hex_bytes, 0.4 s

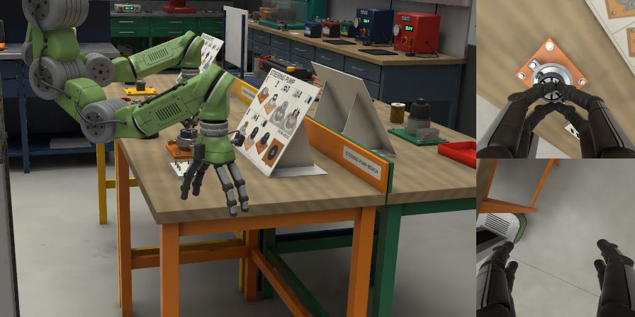R -41 483 1334, 1 100 0, 74 -1 -67, 126, tips 18 -74 147, 18 74 147, -18 74 147, -18 -74 147. L -145 486 2084, 0 100 -2, 88 -1 -48, 0, tips 18 7 146, 18 -7 146, -18 -6 146, -18 6 146. Base. Camera 589, 1 28 96, 100 -2 0

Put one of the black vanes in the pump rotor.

8008008008008008000008008008008008008008008008008008008008037F8815800800800FF9800800800800800800800800800800800800800800800
